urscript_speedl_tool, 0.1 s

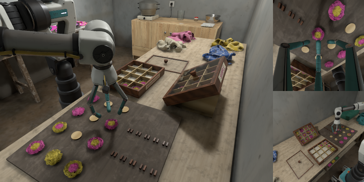R -114 414 483, -3 99 12, -95 -6 29, 64, tips 0 -42 200, 37 21 200, 27 -15 166. Base. Camera 472, -1 56 83, 100 1 0

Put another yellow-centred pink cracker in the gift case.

speedl(in_tool([0.044, -0.033, 0.033, 0.00, 0.00, 0.00]), a=5)
rq_move(161)
set_thumb([0.000, 0.000, 0.000])
set_index([0.000, 0.000, 0.000])
set_middle([0.000, 0.000, 0.000])
set_base([0.000, 0.000, 0.00])
